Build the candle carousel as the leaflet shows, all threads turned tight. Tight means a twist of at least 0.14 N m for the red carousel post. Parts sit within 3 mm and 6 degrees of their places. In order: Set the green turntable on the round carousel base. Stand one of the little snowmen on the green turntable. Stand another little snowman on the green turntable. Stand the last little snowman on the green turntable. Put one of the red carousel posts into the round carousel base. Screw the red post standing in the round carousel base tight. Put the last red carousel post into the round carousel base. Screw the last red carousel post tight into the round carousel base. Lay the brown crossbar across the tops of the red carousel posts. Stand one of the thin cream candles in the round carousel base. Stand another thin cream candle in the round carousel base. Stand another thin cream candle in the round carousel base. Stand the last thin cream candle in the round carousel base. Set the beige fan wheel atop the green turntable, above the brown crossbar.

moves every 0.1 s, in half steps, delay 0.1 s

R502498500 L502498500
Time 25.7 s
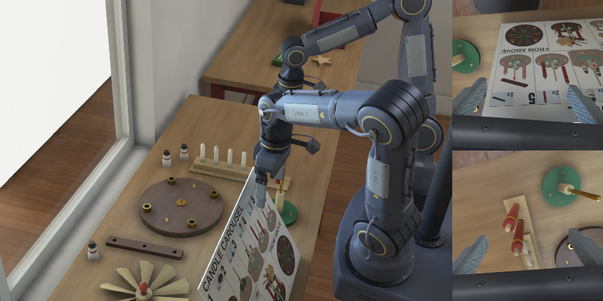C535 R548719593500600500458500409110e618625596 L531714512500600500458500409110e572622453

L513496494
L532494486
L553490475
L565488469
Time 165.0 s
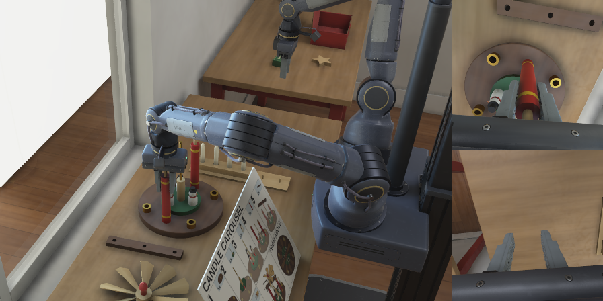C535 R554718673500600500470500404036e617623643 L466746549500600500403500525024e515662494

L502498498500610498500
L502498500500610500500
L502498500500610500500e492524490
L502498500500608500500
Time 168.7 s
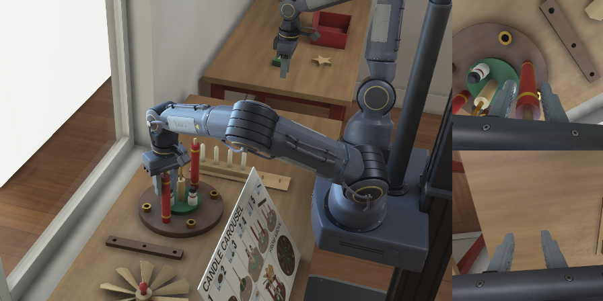C535 R554718673500600500470500404036e617623643 L466746549500600499423499437036e516658497

L502500498500394500500
L502498500500392500500
L500498500500414502500
L500498500500458502500
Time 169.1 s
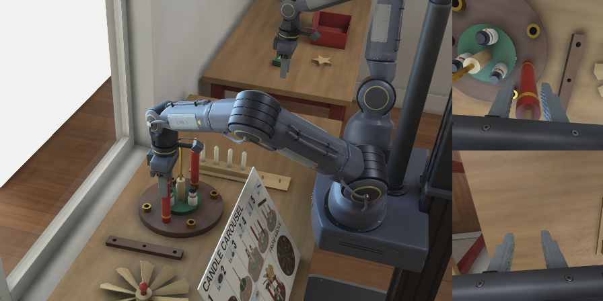C535 R554718673500600500470500404036e617623643 L466746549501600499488499401036e518655501

L502500498500488500500
hold
hold
L502498500
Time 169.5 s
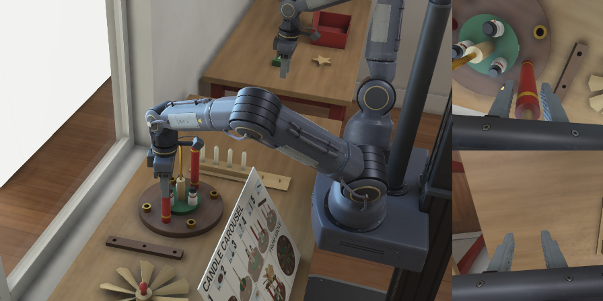C535 R554718673500600500470500404036e617623643 L466746549500600499498499400036e518654502

L502498500500500500464
hold
hold
hold
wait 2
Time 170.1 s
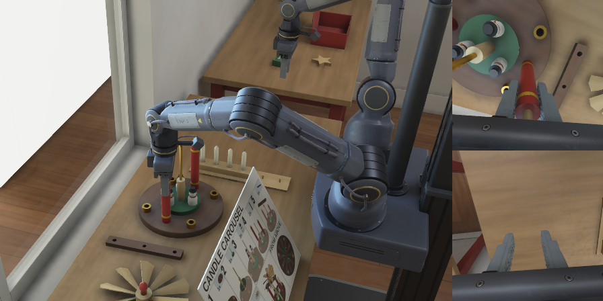C535 R554718673500600500470500404036e617623643 L466746549501600499498499400025e518654502

L502498500500506500500e496508494
L502498500500534500500
L502498500500562500500
L502498500500578500500
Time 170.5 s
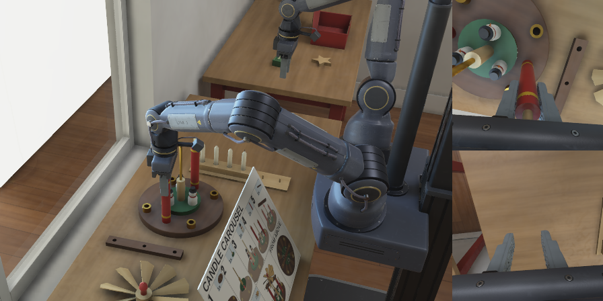C535 R554718673500600500470500404036e617623643 L466746549500600499483499401024e518655501

L502498500500580500500
L502498500500564500500
L502498500500546500500
L502498500500538500500
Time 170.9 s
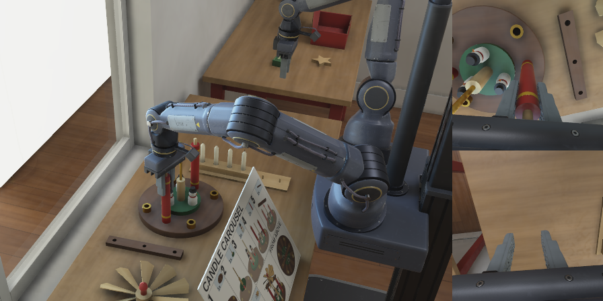C535 R554718673500600500470500404036e617623643 L466746549500600499438499422024e517657499

L502498500500536500500e494514490
L502498500500534500500
L502498500500536498500
L502498500500536498500
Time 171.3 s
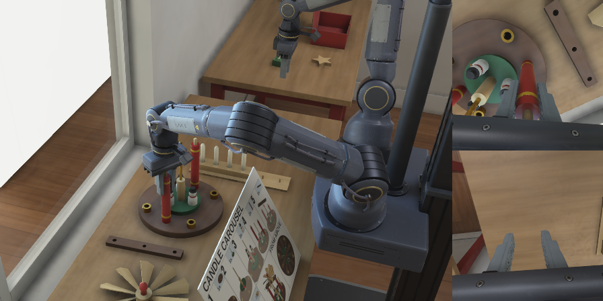C535 R554718673500600500470500404036e617623643 L466746549500600499420499440024e516659497

L502498500500536500500
L502498500500536500500
L502498500500538498500
L502498500500536498500
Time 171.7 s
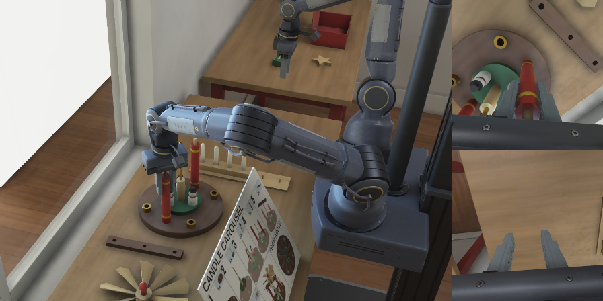C535 R554718673500600500470500404036e617623643 L466746549500600499407500463024e516660496

L502498500500534500500
L502498500500524500500
hold
hold
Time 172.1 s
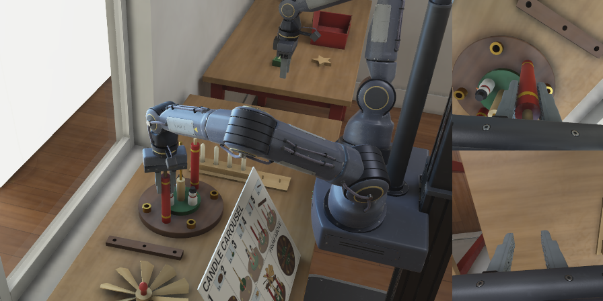C535 R554718673500600500470500404036e617623643 L466746549500600499402500480024e516661495

hold
hold
L502498500500502500512
hold
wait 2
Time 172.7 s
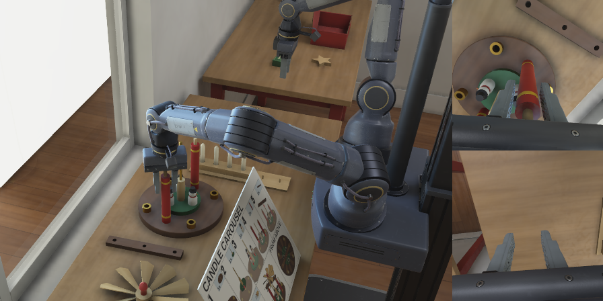C535 R554718673500600500470500404036e617623643 L466746549500600499402500481036e516661496

L502498498500480500500
L502498498500444500500
L502498498500418500500e504490510
L502498500500406500500
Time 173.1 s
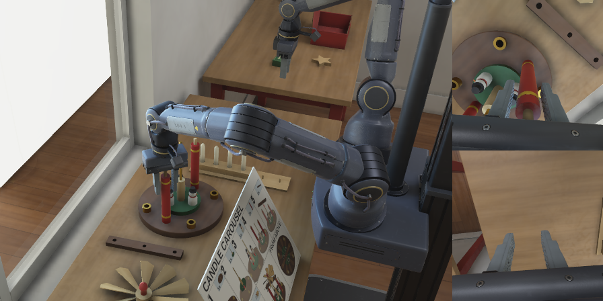C535 R554718673500600500470500404036e617623643 L466746549500600499410500457036e516660496

L502498500500424502500
L502498500500462502500
L502500498
hold
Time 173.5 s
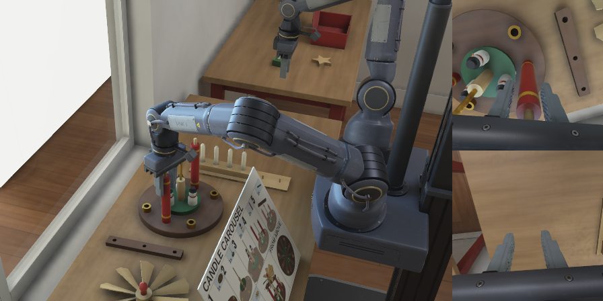C535 R554718673500600500470500404036e617623643 L466746549500600499435499424036e517657498

hold
L506474496500498500510
L514456488500496500500
L535464467502488500500
L549494439502478500500e539470453
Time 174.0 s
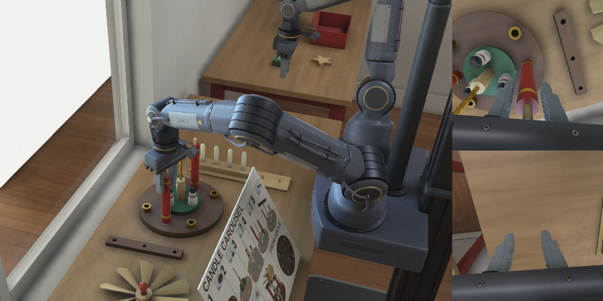C535 R554718673500600500470500404036e617623643 L467742548500600499436499423036e519655498

L531522419500470500500
L499542412500468500500
L461550419500468498500
L437552431500470500500
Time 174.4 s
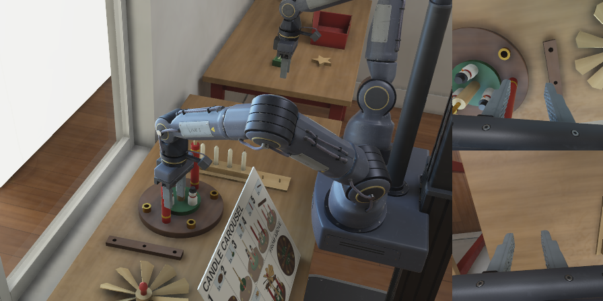C535 R554718673500600500470500404036e617623643 L472745534500600500452500412046e525651489

L427556457500474500500
L428556481500476500500
L440548501500480500500
L458534509500486502500
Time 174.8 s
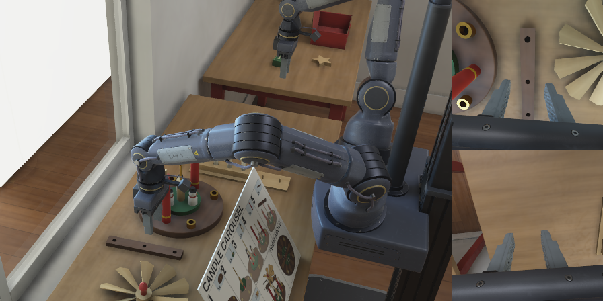C535 R554718673500600500470500404036e617623643 L458757524501600500471501404046e517662489

L480516510
L494504504500498502500
hold
L502498500
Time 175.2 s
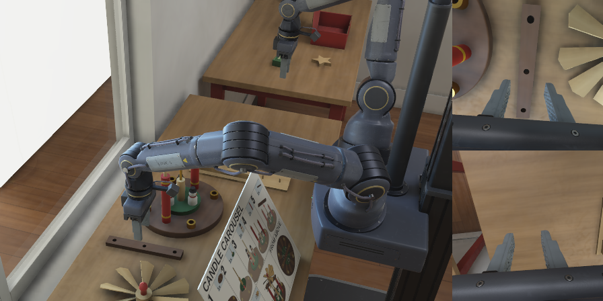C535 R554718673500600500470500404036e617623643 L452762525500600501477501403046e513667492

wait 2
L506518502500498500500e494514496
L510540502
L508556502
L502556500500500502500
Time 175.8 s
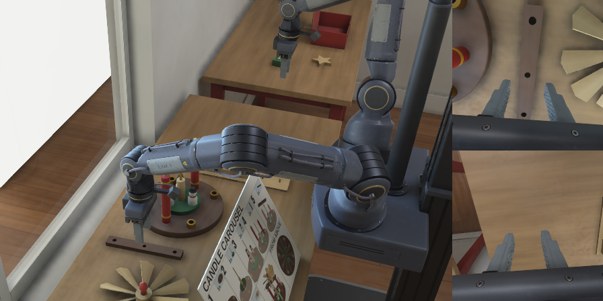C535 R554718673500600500470500404036e617623643 L453766525500600500478500403046e512669491

L502550500
L502540500
L502522500
L502508500
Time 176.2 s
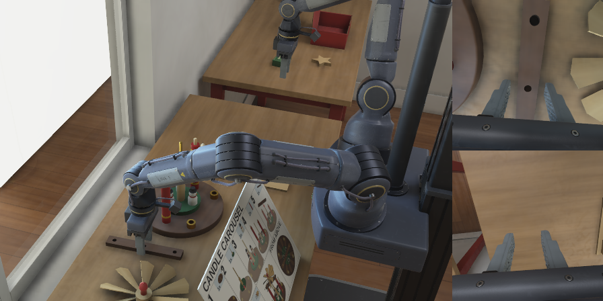C535 R554718673500600500470500404036e617623643 L453776525500600500478500403046e510675492

hold
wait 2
L500498500500500500460
L500498500500500500460
L502498500500500500460
